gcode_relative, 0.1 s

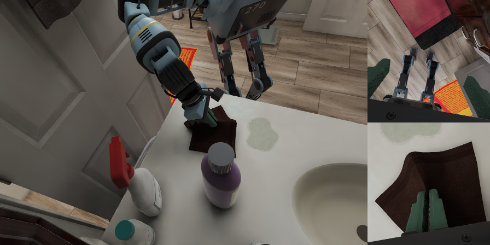R 533 -464 53, 24 35 -91, 83 -56 1, 5. L 401 -1 265, 0 0 -100, 0 -100 0, 110. Camera 870 -619 620, -55 10 -83, 37 92 -13

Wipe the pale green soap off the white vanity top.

T1 G91 G1 X8.5 Y11.9 Z-0.1 A0.0 B0.0 C0.0 S6.0
